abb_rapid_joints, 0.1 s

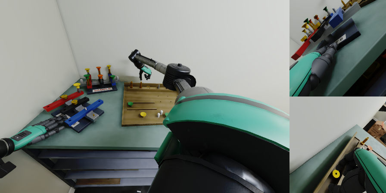R joints 94 63 -86 50 50 -95 114, 501 -687 957, 15 -11 -98, -58 -81 0, 21, tips 15 21 125, 15 72 125, 6 43 74, -10 40 66, -21 39 60. L joints 70 28 -79 79 96 -32 -39, 566 -54 829, 14 -29 -95, -32 89 -32, 30, tips 55 -104 74, 27 -144 97, 4 -154 102, -18 -145 97, -39 -120 88. Torso joints 235. Base. Head -55 31. Camera 111 -74 1302, 41 -70 -58, -81 -57 11
T_ROB_R: MoveAbsJ [94.5,63.0,-85.6,49.8,49.8,-95.1,114.0], vmax, fine, tool0;
T_ROB_R: g_MoveTo 21.1;
T_ROB_R: Set_thumb [15.1,21.4,124.8];
T_ROB_R: Set_index [15.2,71.7,125.4];
T_ROB_R: Set_middle [6.2,43.4,74.0];
T_ROB_R: Set_ring [-9.8,40.3,66.2];
T_ROB_R: Set_little [-21.5,38.9,59.7];
T_ROB_L: MoveAbsJ [70.1,28.0,-79.0,79.1,96.4,-32.0,-38.7], vmax, fine, tool0;
T_ROB_L: g_MoveTo 29.8;
T_ROB_L: Set_thumb [55.3,-104.1,74.0];
T_ROB_L: Set_index [26.5,-144.0,96.7];
T_ROB_L: Set_middle [4.4,-153.6,101.6];
T_ROB_L: Set_ring [-17.9,-145.1,97.3];
T_ROB_L: Set_little [-39.5,-120.4,88.5];
Set_torso [235.0];
Set_base [0.0,0.0,0.0];
Set_head [-55.0,31.5];

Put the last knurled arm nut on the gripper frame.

T_ROB_R: MoveAbsJ [91.1,63.6,-85.0,47.1,50.7,-95.9,120.2], vmax, fine, tool0;
T_ROB_R: g_MoveTo 21.3;
T_ROB_R: Set_thumb [15.2,21.3,124.8];
T_ROB_R: Set_index [15.4,72.0,125.8];
T_ROB_R: Set_middle [6.1,43.4,74.4];
T_ROB_R: Set_ring [-9.9,40.4,66.4];
T_ROB_R: Set_little [-21.2,39.0,59.7];
T_ROB_L: MoveAbsJ [70.4,27.7,-79.4,78.7,96.1,-32.4,-38.2], vmax, fine, tool0;
T_ROB_L: g_MoveTo 27.5;
T_ROB_L: Set_thumb [55.4,-104.0,74.0];
T_ROB_L: Set_index [27.0,-144.2,96.6];
T_ROB_L: Set_middle [5.1,-149.5,106.7];
T_ROB_L: Set_ring [-17.8,-144.3,98.2];
T_ROB_L: Set_little [-40.1,-122.7,85.3];
Set_base [-0.1,-0.1,0.0];
